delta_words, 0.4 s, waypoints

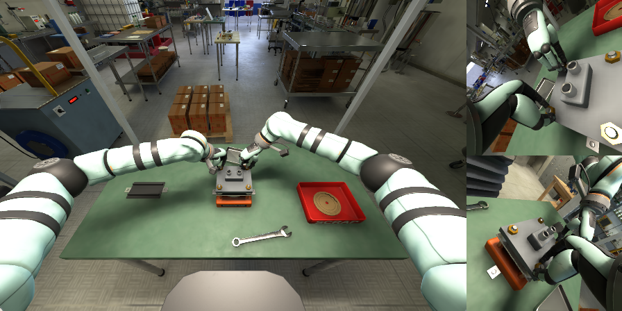R 55 478 385, 0 100 0, -98 0 -21, 4, tips 13 28 104, 13 52 105, 6 37 59. L -50 477 388, 0 100 0, -59 0 -81, 4, tips 13 -28 103, 13 -52 105, 5 -37 59. Base. Head 0 42. Camera 597, 0 73 69, 100 0 0

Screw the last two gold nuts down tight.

R near 1 cw 20 close 4t501514495i502487495m500500496 L right 0 cw 19 close 4t501486495i502515494m500500496 B500500500
